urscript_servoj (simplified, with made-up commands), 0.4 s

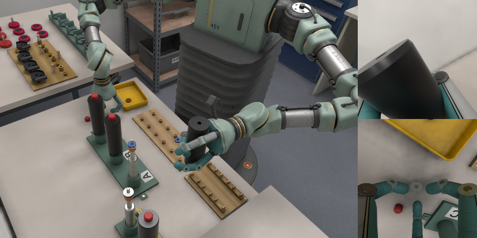R joints 76 51 -102 104 -129 83 147, 453 -283 22, 0 0 -100, 41 91 0, 33, tips 0 -25 133, 21 12 132, -21 12 133. L joints 80 56 -97 113 -17 -43 -149, 654 191 322, 92 -40 0, -40 -92 0, 30, tips 0 -14 123, 19 -14 147, -28 -14 147. Torso joints 326. Base. Camera 1047 434 871, -61 -39 -69, -59 81 7
right: servoj([1.3282, 0.8939, -1.7886, 1.8192, -2.2482, 1.4417, 2.5675])
right: rq_move(195)
right: set_thumb([0.000, -0.025, 0.133])
right: set_index([0.021, 0.012, 0.132])
right: set_middle([-0.021, 0.012, 0.133])
left: servoj([1.4048, 0.9711, -1.7015, 1.9672, -0.2897, -0.7443, -2.5957])
left: rq_move(201)
left: set_thumb([0.000, -0.014, 0.123])
left: set_index([0.019, -0.014, 0.147])
left: set_middle([-0.028, -0.014, 0.147])
set_torso([0.326])
set_base([0.000, 0.000, 0.0000])

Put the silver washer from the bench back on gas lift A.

right: servoj([1.2737, 0.8731, -1.7850, 1.7714, -2.2663, 1.3962, 2.5738])
right: set_middle([-0.021, 0.012, 0.132])
left: servoj([1.4129, 0.9719, -1.7066, 1.9697, -0.2761, -0.7431, -2.6030])
left: rq_move(190)
left: set_thumb([0.000, -0.028, 0.110])
left: set_index([0.018, 0.002, 0.145])
left: set_middle([-0.032, -0.006, 0.146])
set_base([0.000, 0.000, 0.0001])
